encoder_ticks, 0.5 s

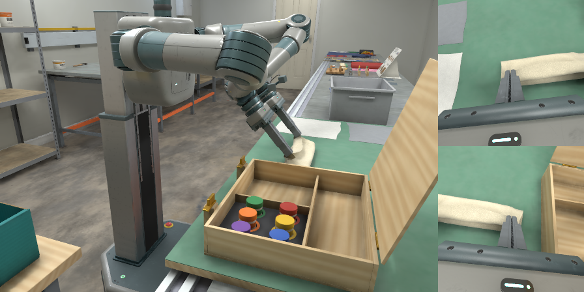R joints 93 26 -117 138 -145 90 -60, 541 -103 67, 66 0 -75, 1 -100 0, 2. L joints 101 22 -126 138 -144 85 -51, 544 102 67, 66 0 -75, 0 -100 0, 2. Torso joints 670. Base. Camera 669 -1105 447, -32 88 -35, 94 34 1
3107,2349,716,3620,395,3078,1363,2,3197,2295,611,3614,409,3010,1465,2,670,0,0,2048

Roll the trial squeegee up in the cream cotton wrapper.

3055,2328,675,3643,292,3145,1410,0,3143,2269,580,3636,325,3089,1518,0,671,0,0,2048
